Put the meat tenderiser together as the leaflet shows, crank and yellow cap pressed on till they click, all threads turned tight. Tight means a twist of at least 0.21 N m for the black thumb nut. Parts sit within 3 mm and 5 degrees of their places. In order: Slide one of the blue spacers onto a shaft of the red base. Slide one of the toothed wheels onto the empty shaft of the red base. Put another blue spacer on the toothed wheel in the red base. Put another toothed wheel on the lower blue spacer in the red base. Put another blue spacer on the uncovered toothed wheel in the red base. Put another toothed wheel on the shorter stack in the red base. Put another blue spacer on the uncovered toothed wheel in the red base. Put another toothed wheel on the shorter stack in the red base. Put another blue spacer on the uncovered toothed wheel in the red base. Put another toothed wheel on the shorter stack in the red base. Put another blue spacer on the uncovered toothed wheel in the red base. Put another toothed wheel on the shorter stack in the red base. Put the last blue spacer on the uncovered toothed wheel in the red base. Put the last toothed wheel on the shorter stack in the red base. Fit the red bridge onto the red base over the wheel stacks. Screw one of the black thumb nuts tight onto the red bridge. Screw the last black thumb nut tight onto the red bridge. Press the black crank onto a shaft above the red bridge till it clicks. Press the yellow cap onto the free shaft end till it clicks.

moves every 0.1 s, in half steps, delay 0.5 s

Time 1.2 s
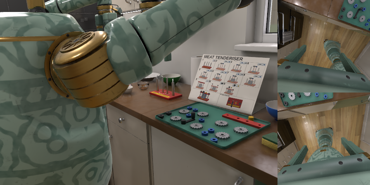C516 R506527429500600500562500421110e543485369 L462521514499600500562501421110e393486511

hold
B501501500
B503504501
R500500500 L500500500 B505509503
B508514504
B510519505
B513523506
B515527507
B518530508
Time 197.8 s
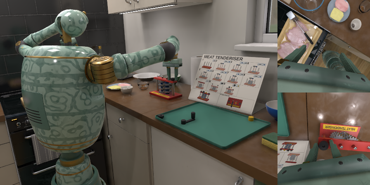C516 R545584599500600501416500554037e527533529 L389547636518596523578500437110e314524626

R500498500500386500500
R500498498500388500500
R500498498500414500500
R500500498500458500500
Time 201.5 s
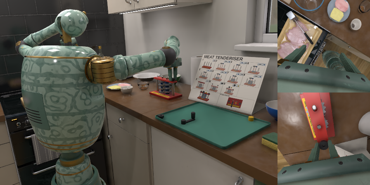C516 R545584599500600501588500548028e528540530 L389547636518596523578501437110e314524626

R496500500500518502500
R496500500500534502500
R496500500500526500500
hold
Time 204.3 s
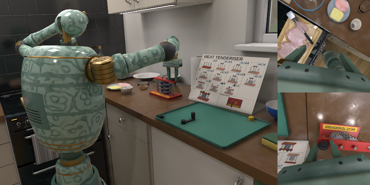C516 R545584599499600501415499553038e527533529 L389547636518596523578500437110e314524626

R494476485500428500500
R488456465500464500500
R478464434500478500500
R469484407500474500500
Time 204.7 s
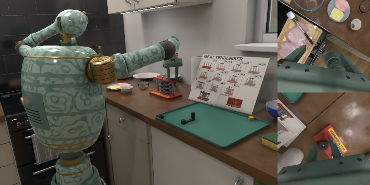C516 R544584599499600501404500473038e527531529 L389546636518596523578500437110e314524626

R466510397500472500500
R468524399498470502504
R468532401498470502500
R466534401498470502500
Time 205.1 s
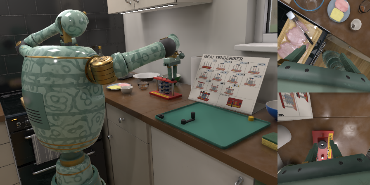C516 R544580597499600501432500426038e528527525 L390547637518596523578500437110e314524626

R466534401498470500500
R466534401498470500500
R466536403498470502500
R468536403498472502500
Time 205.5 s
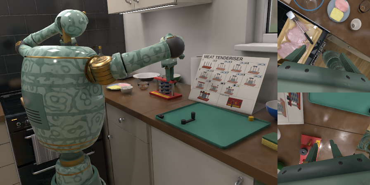C516 R537581576500600501449501414042e534527504 L389547636518596523578500437110e314524626

R466536401498470500500
R466536401500470500500
R468536403500470500500
R469538407498472500500
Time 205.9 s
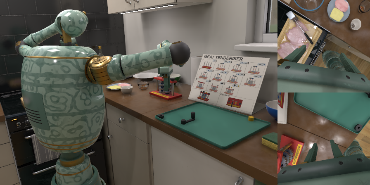C516 R530588555500600501471501404042e535532483 L389547636518596523578500437110e314524626

R475546428498476500500
R484548454498482500500
R493532479498490500500
hold
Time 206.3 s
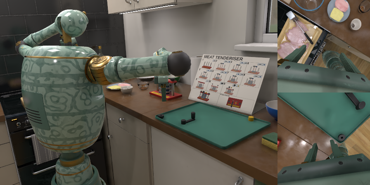C516 R523596535500600501493501400042e530539463 L389547636518596523578500437110e314524626

R500500498
hold
R500500500500500500460
R500502502500500500460
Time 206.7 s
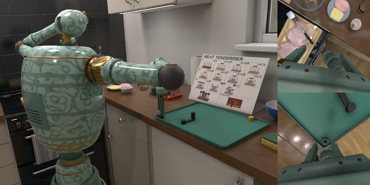C516 R518606520500600501511501401042e521547447 L389546636518596523578500437110e314524626

R498504502500500500460
R498504502500500500488
R500504500
R500504500
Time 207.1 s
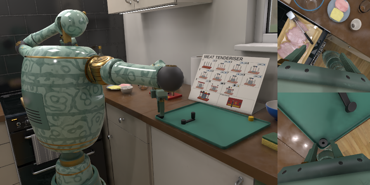C516 R518607519500600500512500401042e521547447 L389547636518596523578500437110e314524626

R500504500
hold
hold
hold
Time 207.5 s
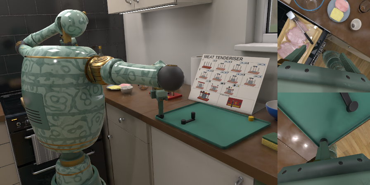C516 R517608519500600500513500401000e521547447 L389547636518596523578500437110e314524626

R500504500
R500506500
R498504498
hold
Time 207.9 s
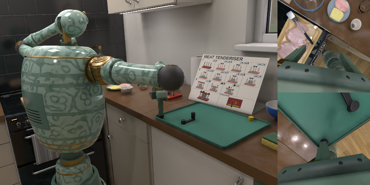C516 R518609519500600500513500401000e521547447 L389547636518596523578500437110e314524626

hold
R502504498
R504502498
R512502497
R519502494
R523502493
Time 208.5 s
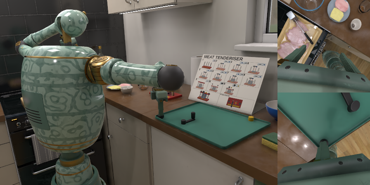C516 R518609519500600501513501401000e521547447 L389547636518596523578500437110e314524626

R524502495
R516496496
R506490499500500500540
R500488500500500500540
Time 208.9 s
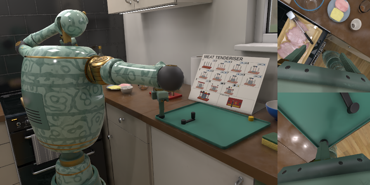C516 R519609519500600501513501401000e521547447 L389547636518596523578500437110e314524626

R496492500500500500540
R496496500500500500511
hold
hold
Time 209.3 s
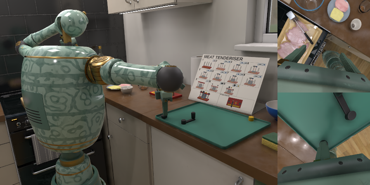C516 R523608518500600500513501401000e520547446 L389547636518596523578500437110e314524626

hold
hold
R498500500500514500500
R496504500500528500500
